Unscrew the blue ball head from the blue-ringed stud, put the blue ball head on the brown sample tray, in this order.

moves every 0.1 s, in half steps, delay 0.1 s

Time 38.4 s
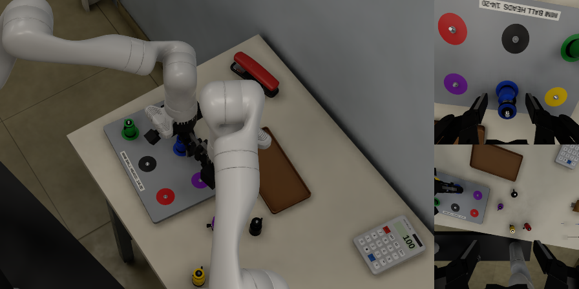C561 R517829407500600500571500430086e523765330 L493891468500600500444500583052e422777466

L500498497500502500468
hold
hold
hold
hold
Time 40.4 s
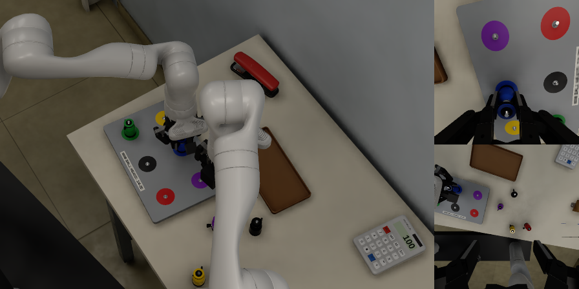C561 R517829407500600500571500430086e523765330 L493890468500600500408500460027e423777453

L500502500500444500500e506506475
L500502500500444500500
L500502500500444500500
L500502500500444500500
L500502500500444500500
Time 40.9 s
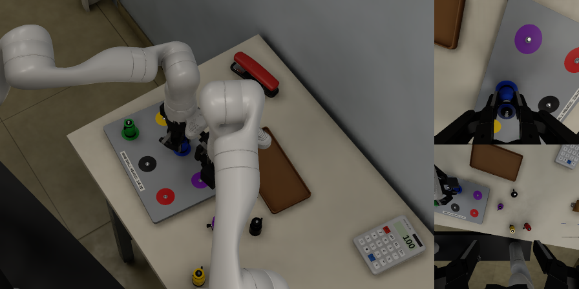C561 R517829407500600500571500430086e523765330 L493890468500600500443500418027e424778448

L500502500500444500500
L500502500500444500500
L500502500500444500500e505508476
L500502500500444500500
L500502500500444500500
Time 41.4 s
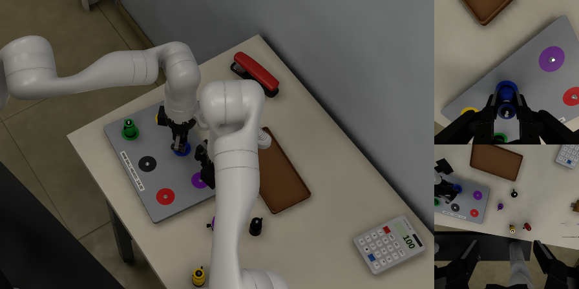C561 R517829407500600500571500430086e523765330 L493890468500600500494500400027e425780442

L500502500500444500500
L500502500500444500500
L500502500500444500500
L500502500500444500500
L500502500500444500500e506510477
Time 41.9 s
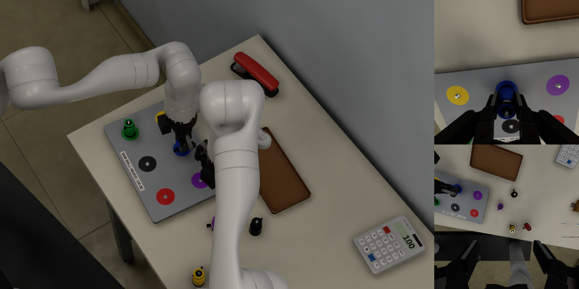C561 R517829407500600500571500430086e523765330 L493890468500600500547500412027e426781438

L500502500500446500500e507512476
L500502500500444500500
L500502500500444500500
L500502500500446500500
L501502498500446500500
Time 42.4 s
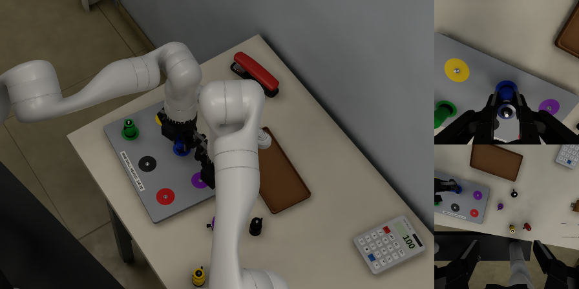C561 R517829407500600500571500430086e523765330 L493890468500600500585500448027e428784433

L501502498500444500500
L501502498500444500500
L501502498500444500500
L501502498500444500500e508516479
L501502498500446500500e508516479
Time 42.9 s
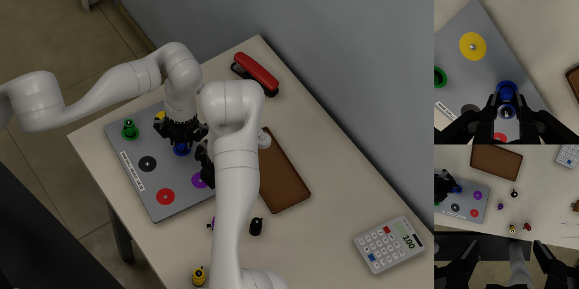C561 R517829407500600500571500430086e523765330 L493890468500600500600500494027e429786430

L501502498500446500500e507516480
L501502498500446500500
L501502498500446500500
L501502498500446500500
L501502498500446500500
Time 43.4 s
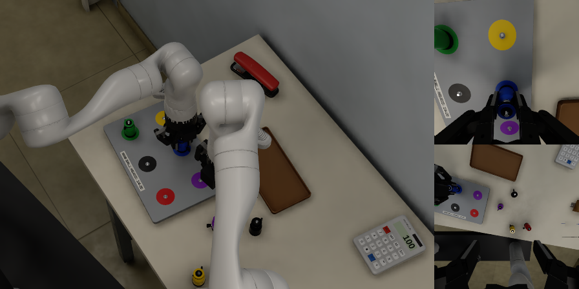C561 R517829407500600500571500430086e523765330 L493890468500600500586500551027e431791424

L501502498500446500500
L501502498500446500500
L501502498500446500500e508520481
L501502498500446500500
L501502498500448500500
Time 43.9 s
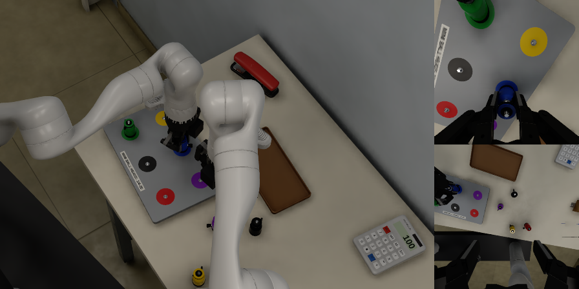C561 R517829407500600500571500430086e523765330 L493890468500600500549500587027e433795420

L501500498500448500500
L501500498500446500500
L501500498500446500500
L501498498500448500500
L501498498500448500500e508518489
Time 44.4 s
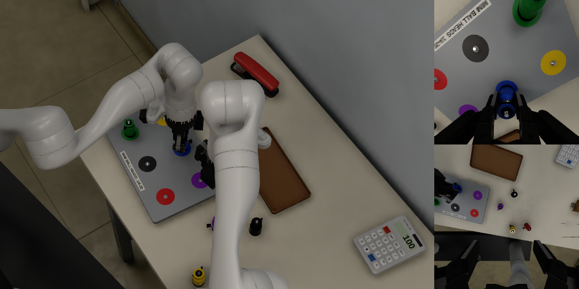C561 R517829407500600500571500430086e523765330 L493890468500600500499500600027e434798417

L501498498500448500500e509520487
L501496498500450500500
L501496498500452500500
L501496498500456500500
L500496500500462500500
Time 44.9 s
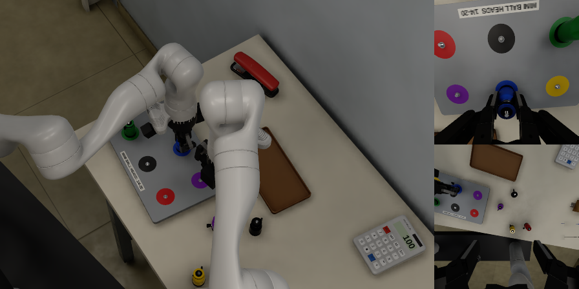C561 R517829407500600500571500430086e523765330 L493890468500600500454500589027e436803414

L500494500500478500500
hold
hold
L500500500500500500500
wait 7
L500500500500500500538
hold
hold
hold
hold
